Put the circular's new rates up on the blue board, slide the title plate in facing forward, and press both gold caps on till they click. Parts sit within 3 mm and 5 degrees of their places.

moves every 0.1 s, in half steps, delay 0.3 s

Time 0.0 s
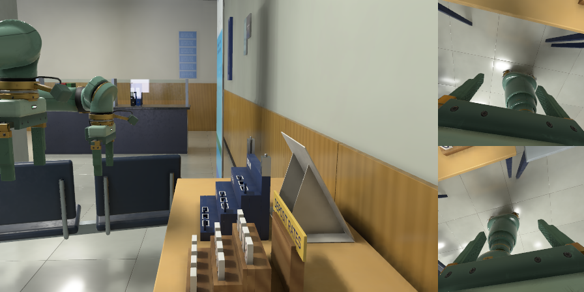C510 R411545423499600500500500400110e385501357 L418568522500600500500500400110e386520587

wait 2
B502502499
B504505499
R501500502 L501500502 B506507499
B508509498
B510511497
B512513497
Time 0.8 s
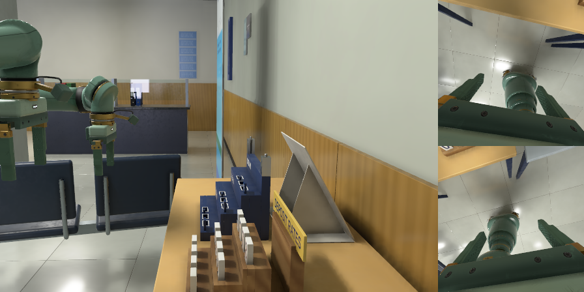C510 R412545424499600500500500400110e387501358 L419568524500600500500500400110e388520589

B514515497
B515517496
B517519495
B519521495
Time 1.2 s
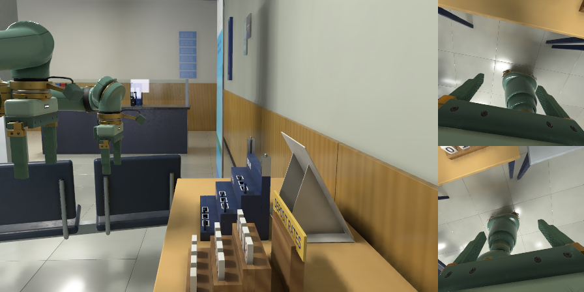C510 R417545428499600500499500400110e391501363 L425568528500600500499500400110e394520594

B519522495
B521524494
B523525494
B523526494
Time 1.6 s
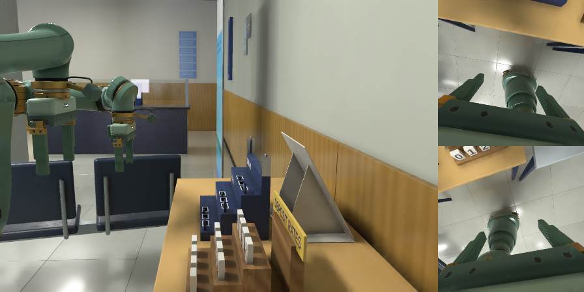C510 R424545435499600500498500400110e397501371 L433568535500600500498500400110e403520601

B524527494
B525528493
B526528493
B527529493
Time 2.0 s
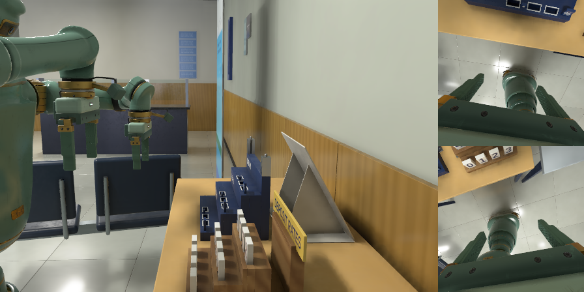C510 R433545444499600500496500400110e405501381 L444568544500600500496500400110e416520611

B527530493
B527530493
B527530493
B527530493
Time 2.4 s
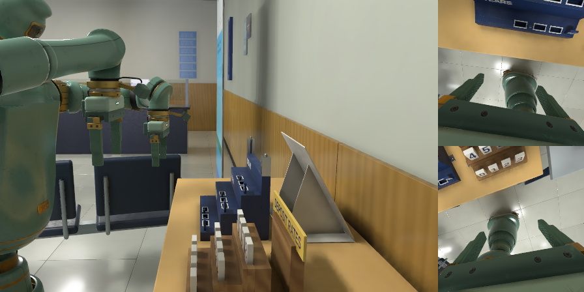C510 R444545454499600500494500400110e415501391 L457568553500600500494500400110e431520621

B527530493
B526529494
B526529493
B525528493
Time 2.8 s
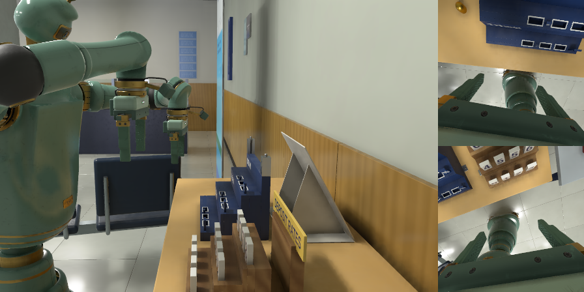C510 R455545465499600500492500400110e425501402 L471568563500600500491500400110e446520632

B524527494
B523526494
B522524494
B521523495
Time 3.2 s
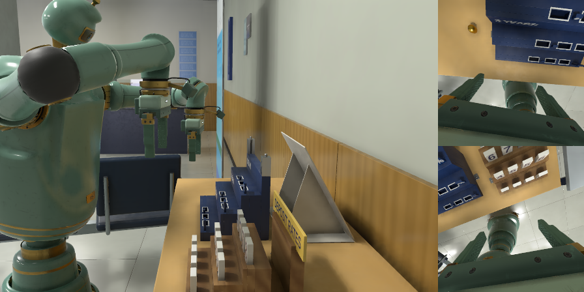C510 R466545474499600500490500401110e435501412 L484568573500600500489500401110e460520641

B519522495
B518520495
B517518496
B514516496
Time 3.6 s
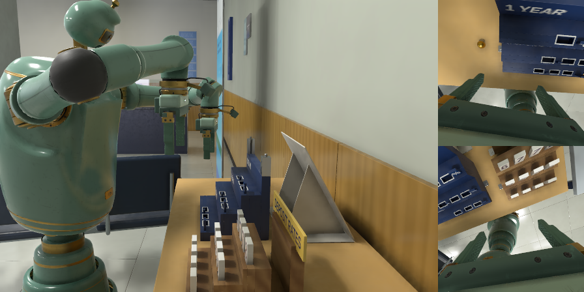C510 R476545482499600500488500401110e443501420 L495568580500600500488500401110e472520649

B513514496
B511512497
B509511498
B507509498
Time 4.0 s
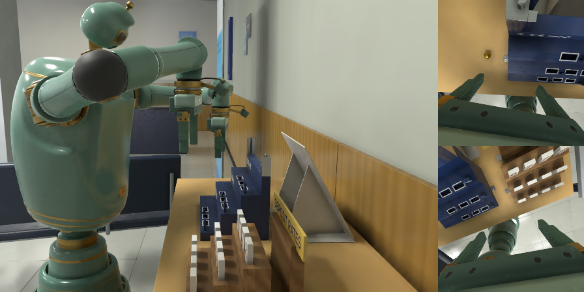C510 R483545488499600500487499401110e448501426 L503568585500600500486500401110e480520654

B505506499
B503503499
hold
hold
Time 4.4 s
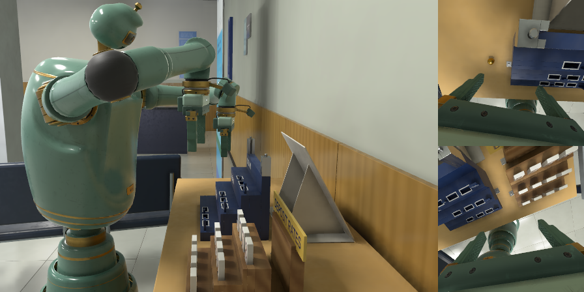C510 R487545491499600500486499401110e452501429 L508568589500600500486500401110e485520657

hold
hold
hold
hold
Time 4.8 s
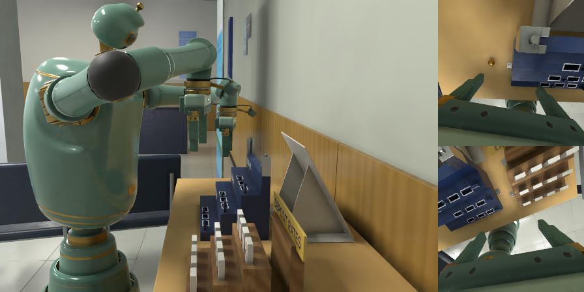C510 R487545491499600500486500401110e452501429 L508568589500600500486500401110e485520657

R503504496500508500497 L498482501
R508510493500516500490 L499462503
R515516490500524500500 L504438511
R519520485500532500493 L512424526
R521522484500534500500 L521430548
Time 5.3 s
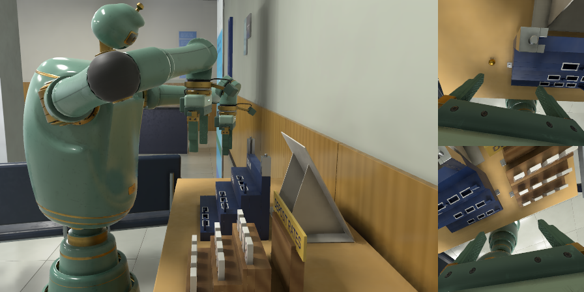C510 R488546490499600500480499402100e452502429 L508564589500600500486500401110e485518657

R522524486500536500493 L527442567
R522524486499536498500 L532450576
R522524486499534498494 L532452576
R521524484502536499500 L532452576
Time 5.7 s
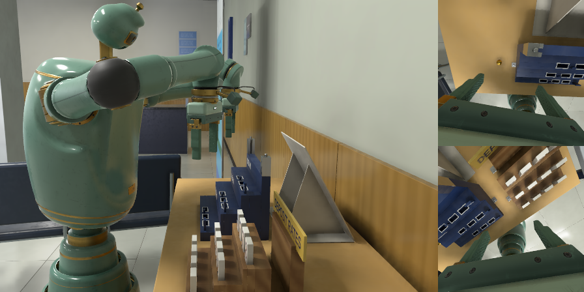C510 R492551487498600500456499410086e452505428 L513549599500600500486500401110e481509662

R521524484502536499493 L531454574
R521522484499534498500 L527462563
R522522486499534498493 L523470551
R522524486500536500500 L515482535
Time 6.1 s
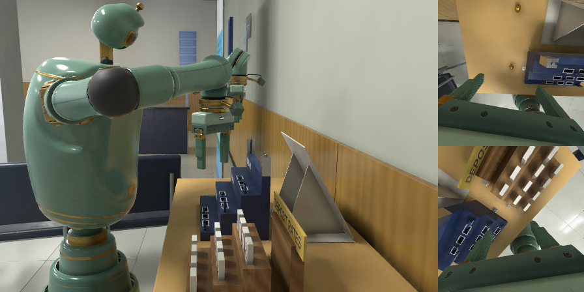C510 R497557483499600500433500425073e452509428 L520539615499600500486500401110e475506667

R523524483500536500493 L508492519
R521522484499536498500 L502496508
R521522484499536498493
R521524484500534500500
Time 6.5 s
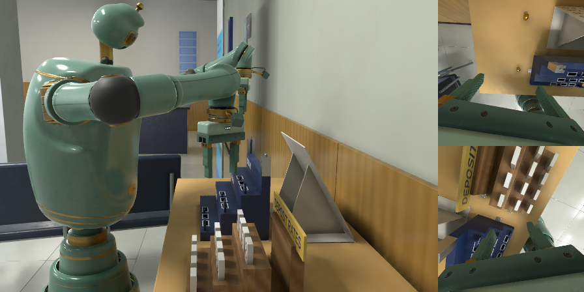C510 R502562480499600500416499446059e453512428 L524535623499600500486500401110e473504668

R521524484502534499493
R520524487502536499500
R519526485499536498495
R517534486499532498500 L500500500
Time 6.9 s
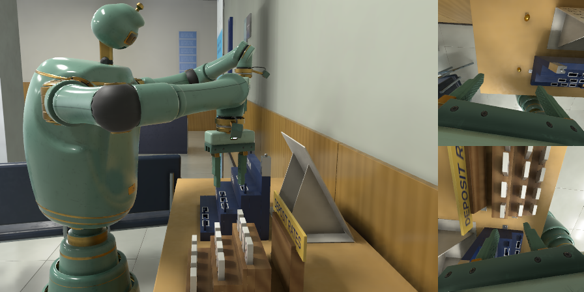C510 R507567476499600500405499470045e453516428 L524534623500600501486500401110e473504669

R517544489500526500500
R513556491500516500500
R506562494
R502550499
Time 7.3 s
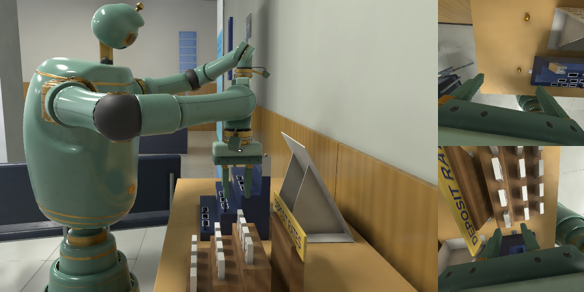C510 R511575473499600500400500494040e454521429 L524535623500600501486501401110e473504668

R498530501
R500512500
R500504500
hold
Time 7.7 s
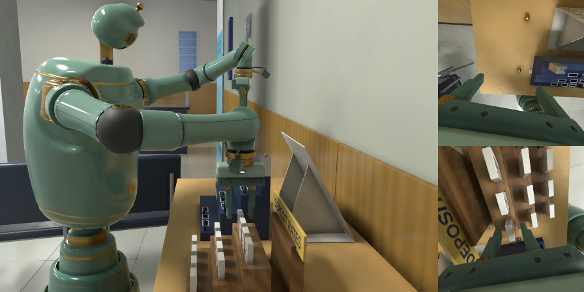C510 R512586473500600500400500497040e454526430 L524535623500600501486501401110e473504668

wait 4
R497498499
hold
hold
hold
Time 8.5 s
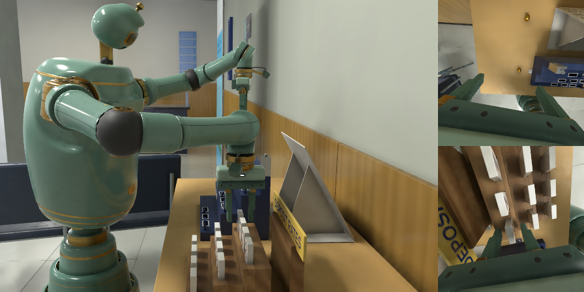C510 R512587473500600500400500497040e454526430 L524535623500600501486501401110e473504668

R500498500500500500460
hold
hold
hold
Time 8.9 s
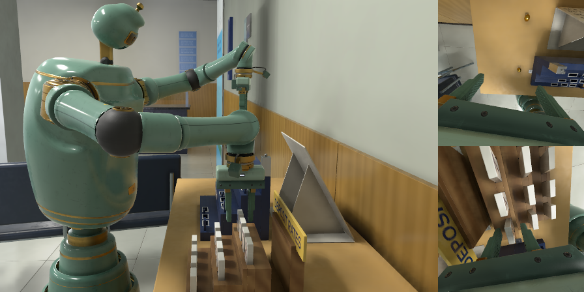C510 R512586473500600500400500497023e454526430 L524535623500600501486501401110e473504668

R498488501
R498470501
R495450512
R489434534
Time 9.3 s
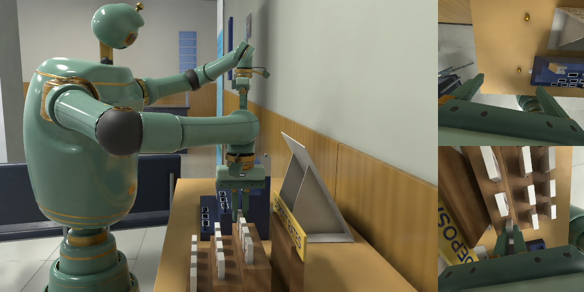C510 R512586473500600500400500497011e454526430 L524535623500600501486501401110e473504668

R480442559
R472468582e530498527
R469492594
R469500597
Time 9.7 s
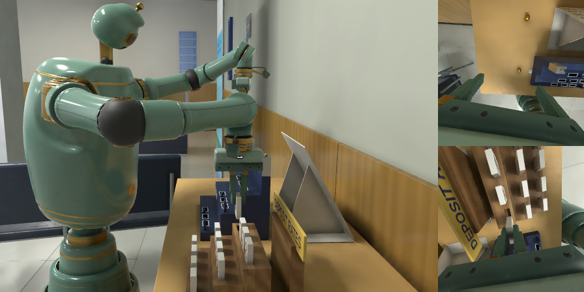C510 R510574480500600500400500497011e456520431 L524535623500600501486501401110e473504668

R469500597
R469500599
R469500597
R469500597
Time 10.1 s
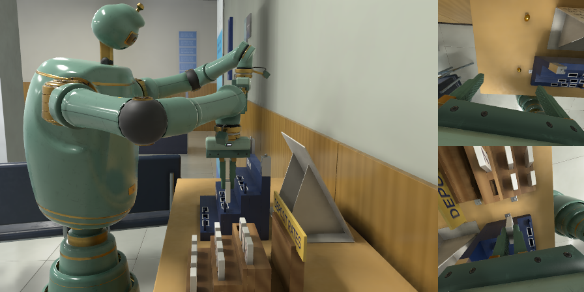C510 R504573501500600499400500497011e465522440 L524535623500600501486501401110e473504668

R469500597e539516572
R469500597
R469506597
R469518594
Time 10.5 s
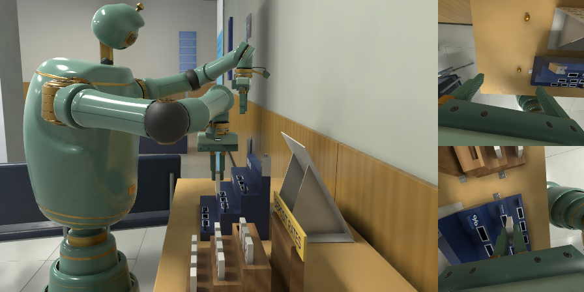C510 R497573522500600499400500497011e475524454 L524535623500600501486501401110e473504668

R473536585
R477558570
R486570549e497554545
R492572527
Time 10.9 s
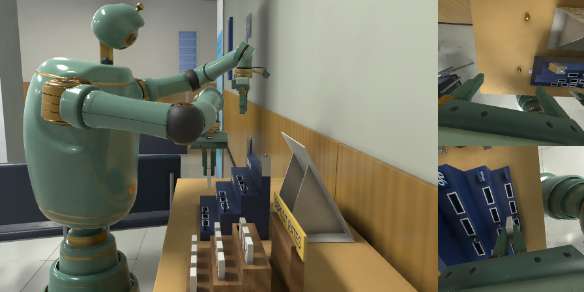C510 R491577542500600499400500497011e481528472 L524535623500600501486501401110e473504668

R497558511
R498538501
R499520498
hold
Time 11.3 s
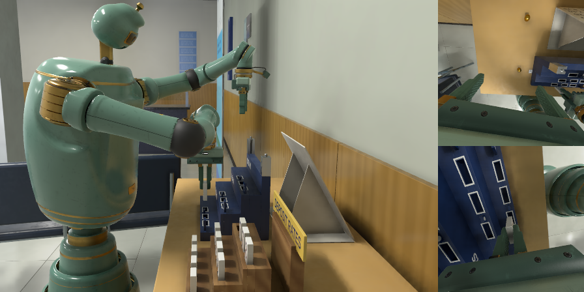C510 R489592550500600499400500497011e480538478 L524535623500600501486501401110e473504668

R499502498
hold
hold
hold
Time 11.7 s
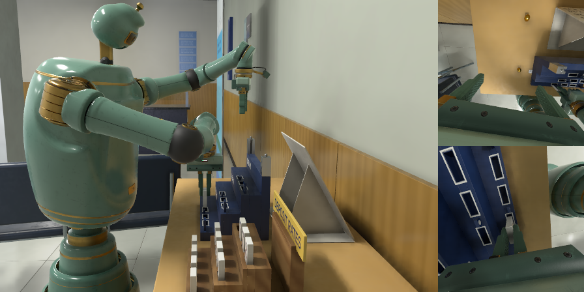C510 R489595550500600500400500497011e479540478 L524535623500600501486501401110e473504668

R500500500500498500500
R501506497
R501510497
R500510500
R500510500
R500510500
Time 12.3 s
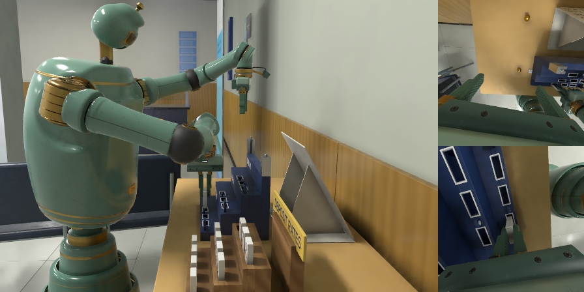C510 R489596549500600500400500496011e479541478 L524535623500600501486501401110e473504668

R499510498
R500512500500500500500e503494501
R500512500e504492503
R500510500
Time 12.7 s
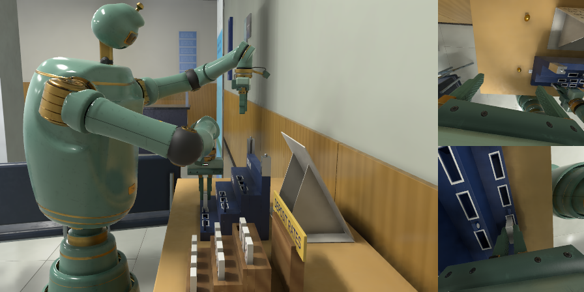C510 R489598549500600500400500496011e479542478 L524535623500600501486501401110e473504668

R500508500
R499504498500500500500
hold
hold
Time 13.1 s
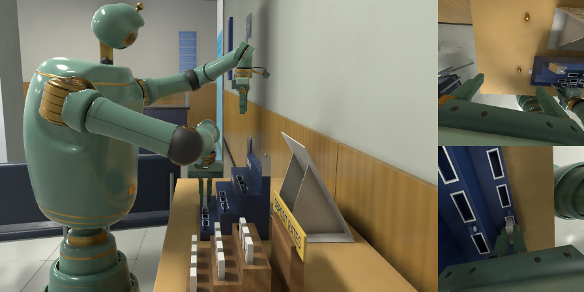C510 R489601549500600500400500496011e479541478 L524535623500600501486501401110e473504668

R500500500500500500519
hold
hold
hold
R497496499
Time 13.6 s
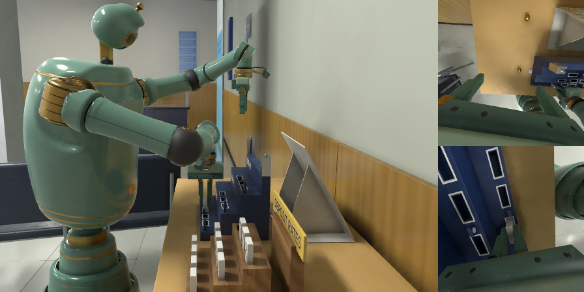C510 R490601549499600500400499496030e479541478 L524535623500600501486501401110e473504668

R497478499
R500456496
R506440474
R513434445
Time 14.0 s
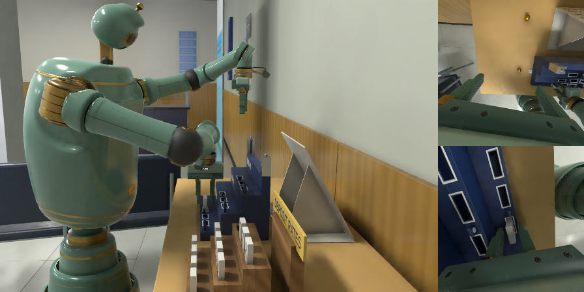C510 R489599549499600500400499496030e479540478 L524535623500600501486501401110e473504668

R521448418
R526470402
R528480393e469482410
R529482391e462482414
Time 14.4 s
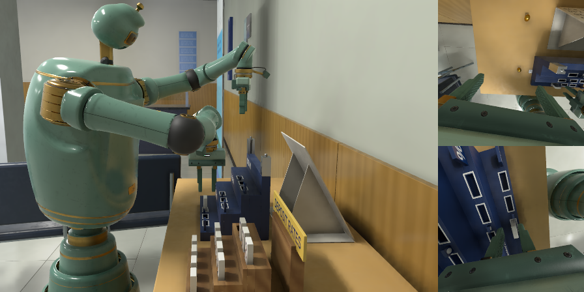C510 R492587538500600500400500496030e479531467 L524535623500600501486500401110e473504668

R527482392e459478420
R528480393e457476425
R528480393e455480434
R528482393497500499500e453478439
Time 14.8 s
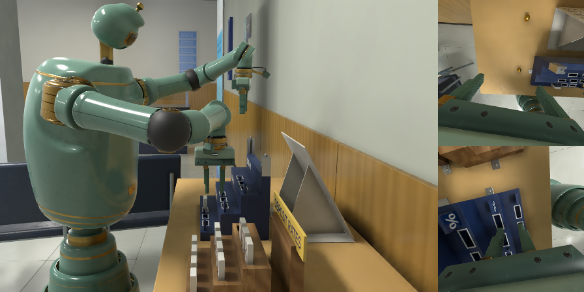C510 R498583515499600500400499496030e471527448 L524535623500600501486500401110e473504668

R527482392
R527482394
R528480393
R529482395
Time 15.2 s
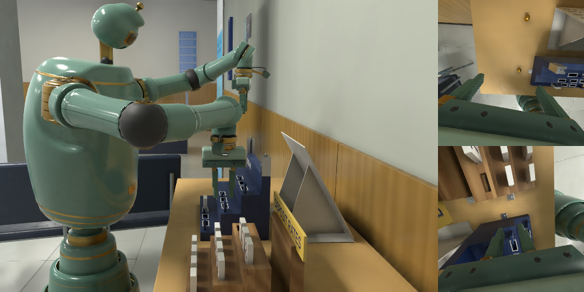C510 R504579492499600500400499496030e460522435 L524535623500600501486500401110e473504668

R528488396
R527500399
R517530431
R509556466
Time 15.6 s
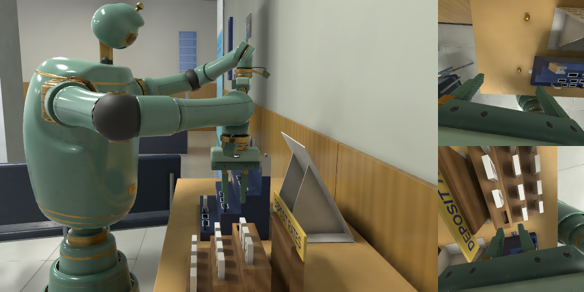C510 R510575469499600500400499496030e451518427 L524535623500600501486500401110e473504668

R503554489
R501536497
R498516501
R498506501
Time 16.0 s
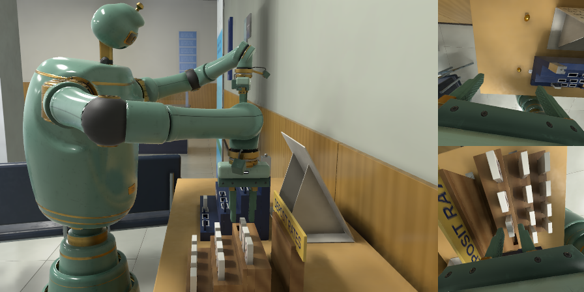C510 R513584459499600500400499496030e449522426 L525535623500600501486501401110e473504668

hold
hold
hold
R498498501500500500470
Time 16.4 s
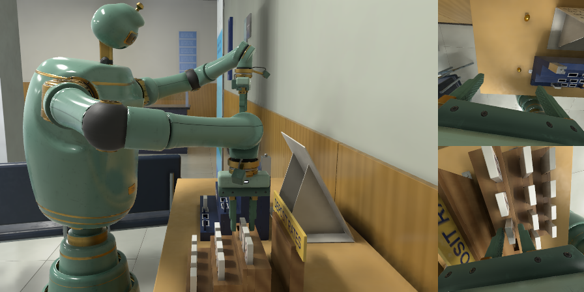C510 R513587459499600499400499496030e449523426 L524535623500600501486501401110e473504668

hold
hold
hold
R500490500
R500472500
